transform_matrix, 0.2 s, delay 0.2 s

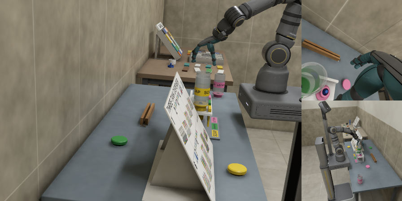R 369 88 263, -1 -1 -100, 84 -54 0, 81, tips 13 -8 104, 20 86 105, 5 87 105. Base. Camera 531 1601 539, 3 -96 -29, -100 -5 6
matrix: 0.539 0.842 -0.011 0.369 0.842 -0.539 -0.014 0.088 -0.018 -0.002 -1.000 0.263; gripper: 0.081; thumb: 0.013 -0.008 0.104; index: 0.020 0.086 0.105; middle: 0.005 0.087 0.105
base: 0.000 0.000 0.000

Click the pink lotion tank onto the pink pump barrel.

matrix: 0.742 0.670 -0.013 0.364 0.670 -0.742 -0.007 -0.031 -0.014 -0.003 -1.000 0.245; thumb: 0.012 -0.008 0.104; index: 0.020 0.087 0.105
